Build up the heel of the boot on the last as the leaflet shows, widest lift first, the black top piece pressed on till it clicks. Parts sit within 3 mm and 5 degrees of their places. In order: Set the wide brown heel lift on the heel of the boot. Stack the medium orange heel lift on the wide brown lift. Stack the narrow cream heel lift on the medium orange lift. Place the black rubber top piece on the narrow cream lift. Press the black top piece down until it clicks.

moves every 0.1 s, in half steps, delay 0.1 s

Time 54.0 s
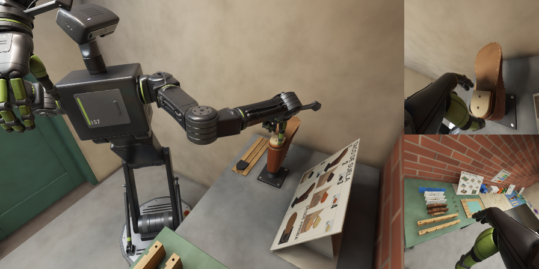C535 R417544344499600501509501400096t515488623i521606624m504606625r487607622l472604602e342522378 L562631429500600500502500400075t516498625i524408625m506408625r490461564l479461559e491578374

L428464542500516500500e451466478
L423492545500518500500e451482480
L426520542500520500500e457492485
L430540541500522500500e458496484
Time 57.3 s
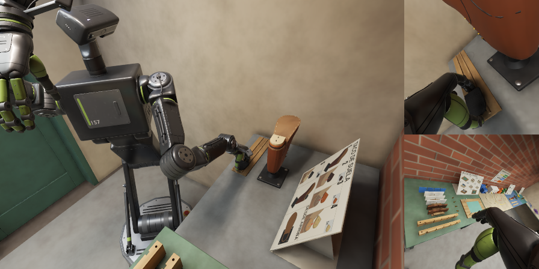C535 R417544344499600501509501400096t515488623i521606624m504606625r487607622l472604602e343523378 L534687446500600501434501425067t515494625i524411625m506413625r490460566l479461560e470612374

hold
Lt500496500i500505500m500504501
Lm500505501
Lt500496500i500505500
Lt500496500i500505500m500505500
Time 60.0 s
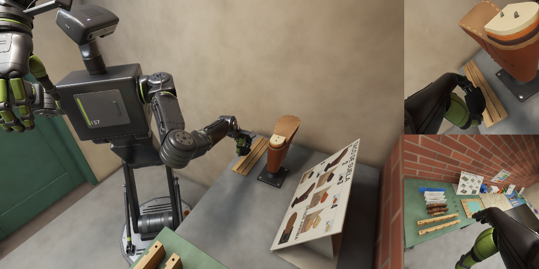C535 R417544344499600501509501400096t515488623i521606624m504606625r487607622l472604602e343523378 L535658445500600500437500423052t515488624i524421625m506421625r490458556l478458551e475587369

L519410495
L523416494500498500500
L529424494500496500500
L537430492
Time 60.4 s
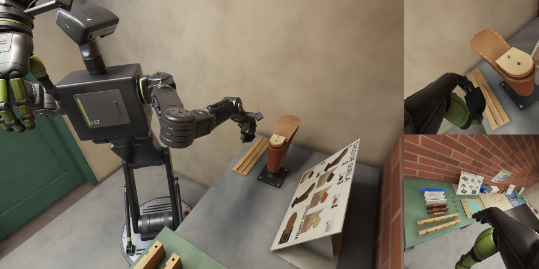C535 R417544345499600501509501400096t515488623i521606624m504606625r487607622l472604602e343523378 L540639444500600500438500421052t515488624i524421625m506421625r490457556l478458551e477571369

L551438488500496500500
L562446485
L562468485500496500500
L558488486
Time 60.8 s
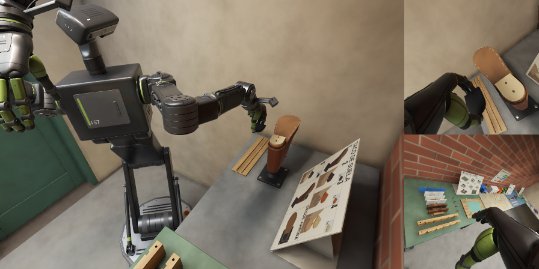C535 R417544345499600501509501400096t515488623i521606624m504606625r487607622l472604602e343523378 L552627441500600500441500419052t515488624i524421625m506421625r490457556l478458551e482568371

L545502490
L529506494
L512502497
L500498500
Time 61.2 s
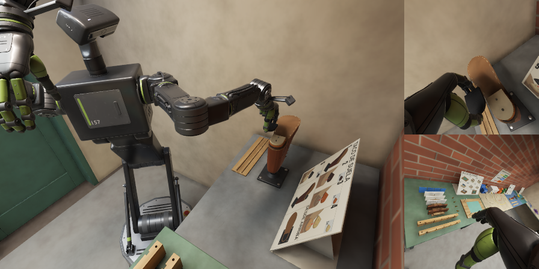C535 R417544344499600501509501400096t515488623i521606624m504606625r487607622l472604602e343523378 L561628439500600501441500419052t516488624i524421625m506421625r490457556l478458551e486570372

L497498503499498498500
hold
hold
hold
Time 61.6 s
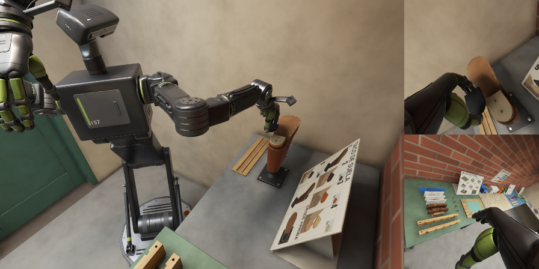C535 R417544344499600501509501400096t515488623i521606624m504606625r487607622l472604602e343523378 L561628439500600500442501418052t515488624i524421625m506421625r490457556l478458551e486571372

hold
hold
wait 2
L506500482t500482498
L512502461
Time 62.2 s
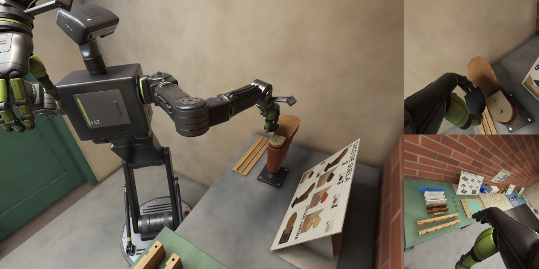C535 R417544345499600501509501400096t515488623i521606624m504606625r487607622l472604602e343523378 L561628438500600500442500418052t515488624i524421625m506421625r490457556l478458551e486571372

L516504452
L515504455e488516493
L509510473e495512497
L501516489e498510499
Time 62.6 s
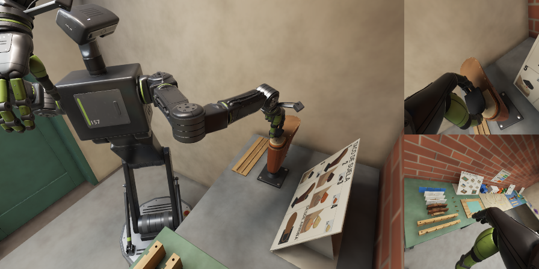C535 R417543344499600501509501400096t515488623i521606624m504606625r487607622l472604602e342522378 L565629428500600501442501419052t515488624i524421625m506421625r490457556l478458551e483575371

L498512501500502500500e500510500
Le500502500
hold
hold
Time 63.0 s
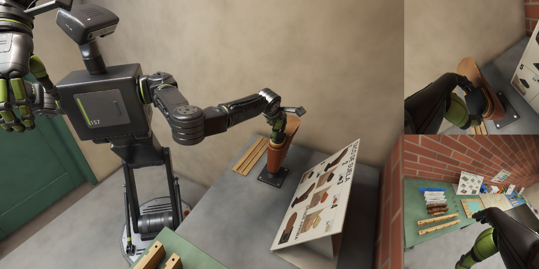C535 R417544345499600500509501400096t515488623i521606624m504606625r487607622l472604602e343523378 L565632428500600501441501419054t515489624i524420625m506420625r490457556l478458551e483576371

hold
L498502501
L498506501502498499500
L499508502
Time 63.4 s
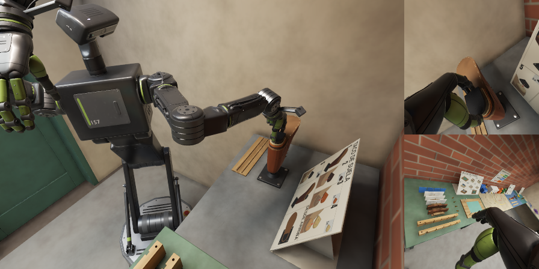C535 R417544344499600501509501400096t515488623i521606624m504606625r487607622l472604602e343523378 L565632428500600501442501419054t515489625i524420625m506420625r490457556l478458551e483577371

L499506502
L498506501
L496508501
hold
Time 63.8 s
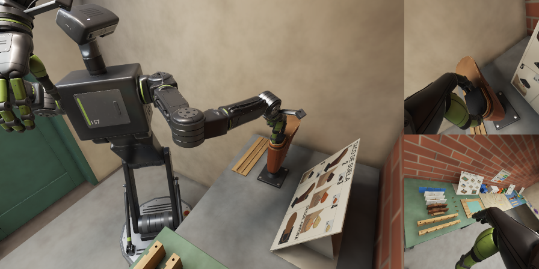C535 R417544345499600501509501400096t515488623i521606624m504606625r487607622l472604602e343523378 L566634428501600502442502418055t515489625i524420625m506420625r490457556l478458551e483578371

hold
L499498502500500500500
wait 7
Lt501482498
Lt500491499i500504500m500504499
Lt500501500i500499500m500499500
Lt500502500i500498500m500498500
Lt500504500i500496500m500496500
Lt500504500i500496500m500496500
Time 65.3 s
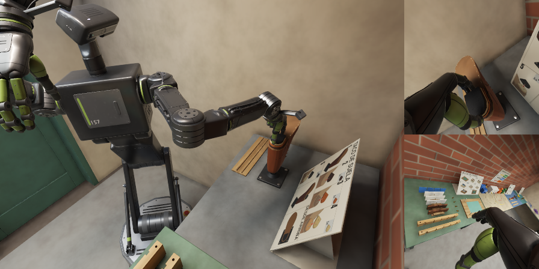C535 R417544345499600501509501400096t515488623i521606624m504606625r487607622l472604602e343523378 L566634428501600502442502418059t515492624i524418625m506418625r490457556l478458551e483578371

Lt500503500i500496500m500496500
Lt500501500r500501502l500502504
Lt500499500r500502506l500501503
L498490501r500502504l501502506
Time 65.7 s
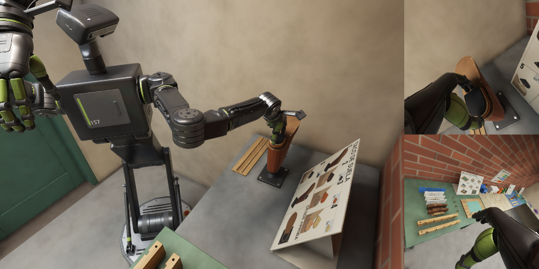C535 R417544344499600501509501400096t515488623i521606624m504606625r487607622l472604602e343523378 L566634428501600502442502418066t515495624i524414625m506413625r490458557l478460553e483578371

L496480501r500502506l501501504
L493476498498500501500t500499500r500501505l501501504
L489476490r500500504
L481482476r500500502
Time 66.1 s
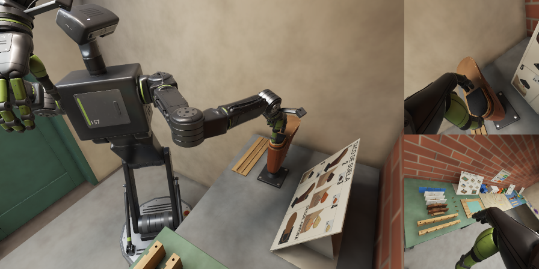C535 R417544345499600501509501400096t515488623i521606624m504606625r487607622l472604602e343523378 L565631427501600501442501418065t515494624i524414625m506413625r490460564l479461559e482576370

L472492464
L473506468r500500501
L483516482
L492516494
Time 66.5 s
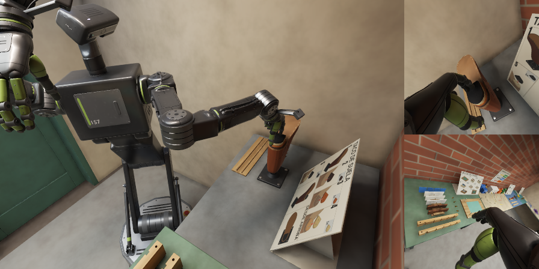C535 R417544344499600501509501400096t515488623i521606624m504606625r487607622l472604602e343523378 L560631420501600501442501418065t515494624i524414625m506413625r490460566l479461559e475578368

hold
Lm500500501
hold
hold
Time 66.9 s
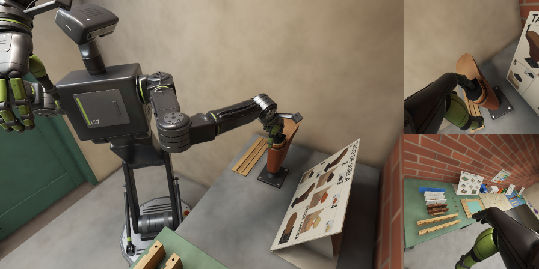C535 R417544345499600501509501400096t515488623i521606624m504606625r487607622l472604602e343522378 L560632420501600502442502418065t515494624i524413625m506413625r490460566l479461559e475579368

L498508501
L499514502
L498518501m501500502
L498520501i500499501
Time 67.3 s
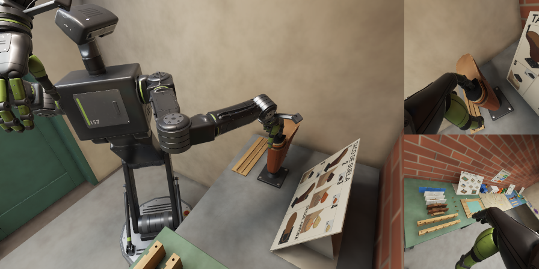C535 R416544345499600501509501400096t515488623i521606624m504606625r487607622l472604602e343522378 L560632420502600503442503418065t515494624i524414625m506414625r490460566l479461559e475580368

L498522501
L498524501
L498524501m500499502
L498526501
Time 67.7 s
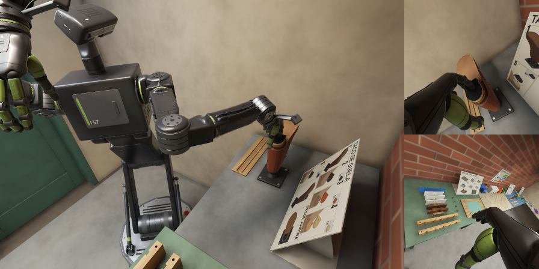C535 R416544344500600501509501400096t515488623i521606624m504606625r487607622l472604602e343523378 L560632420503600504442505419065t515493624i524414626m506413625r490460566l479461559e474581368

hold
Li499498500
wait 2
L499508502m501498502
L501488504i499498499
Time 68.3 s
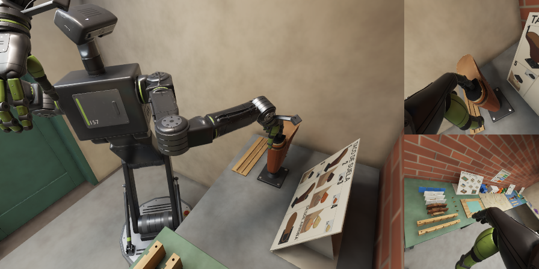C535 R416544344500600501509501400096t515488623i521606624m504606625r487607622l472604602e343523378 L560632420503600504442505419065t515493624i524413626m506413625r490460566l479461559e474581368

L503468505i500499499
L501448504495500503500i501500500
L490426501i501501500m499501499
L479410497496500501500e488442501
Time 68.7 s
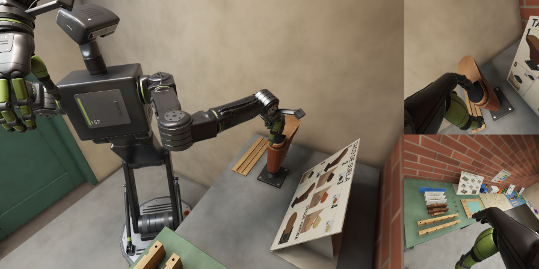C535 R417544345499600501509501400096t515488623i521606624m504606625r487607622l472604602e343523378 L561625420500600501442501418067t515493624i524412625m507411627r490460566l479461559e475574368

L462412489495500503500e473442499
L448424483
L447444481497500503500
L452462484
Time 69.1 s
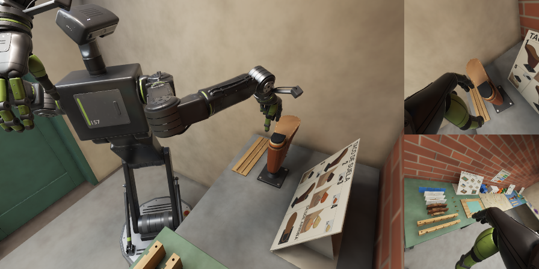C535 R417544345499600501509501400096t515488623i521606624m504606625r487607622l472604602e343523378 L552608417499600498442498418066t515493624i524413625m506412626r490460566l479461559e466565367

L464476489499500502500
L475486492e482510496
L487492497
L494498502
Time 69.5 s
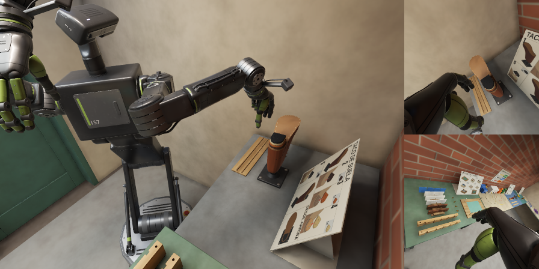C535 R417544345499600501509501400096t515488623i521606624m504606625r487607622l472604602e343522378 L545603414497600497442496418066t515493624i524413625m506412626r490460566l479461559e462565367

hold
hold
hold
hold
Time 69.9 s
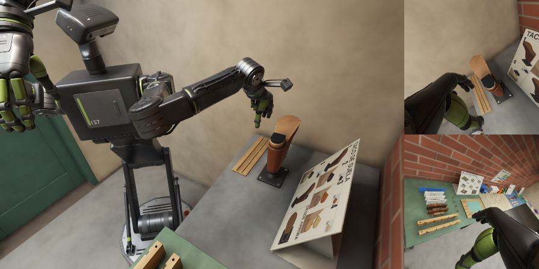C535 R417544345499600501509501400096t515488623i521606624m504606625r487607622l472604602e343522378 L545603414497600497442496418066t515493624i524413625m506412626r490460566l479461559e462565367

hold
hold
hold
hold
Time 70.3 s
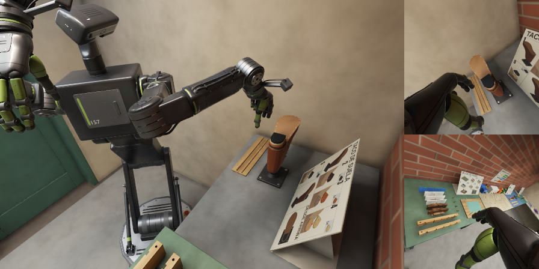C535 R417544344499600501509501400096t515488623i521606624m504606625r487607622l472604602e343523378 L545603414497600497442496418066t515493624i524413625m506412626r490460566l479461559e462565367

done
